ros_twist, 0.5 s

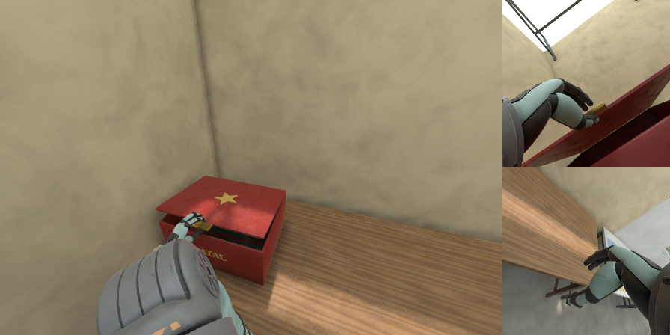R 407 -239 1023, 0 0 -100, 97 25 0, 62, tips 12 2 105, 18 76 105, 4 76 105. L 139 560 1037, 86 38 -34, -27 -23 -94, 18, tips 13 -23 105, 18 -54 105, 3 -54 105. Base. Head 60 29. Camera 58 79 1495, 42 76 -50, 87 -50 -4

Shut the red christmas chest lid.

right_twist: {linear: {x: 0.000, y: 0.000, z: 0.000}, angular: {x: 0.00, y: 0.00, z: 0.00}}
right_gripper: {position: 0.062}
right_thumb: {thumb_x: 0.000, thumb_y: 0.000, thumb_z: 0.000}
right_index: {index_x: 0.000, index_y: 0.000, index_z: 0.000}
right_middle: {middle_x: 0.000, middle_y: 0.000, middle_z: 0.000}
left_twist: {linear: {x: 0.000, y: -0.001, z: -0.005}, angular: {x: 0.00, y: 0.00, z: 0.00}}
left_gripper: {position: 0.015}
left_thumb: {thumb_x: -0.002, thumb_y: -0.003, thumb_z: 0.000}
left_index: {index_x: 0.000, index_y: 0.000, index_z: 0.000}
left_middle: {middle_x: 0.000, middle_y: 0.000, middle_z: 0.000}
cmd_vel: {linear: {x: 0.000, y: 0.000}, angular: {z: 0.000}}
head: {pan: 0.00, tilt: 0.00}
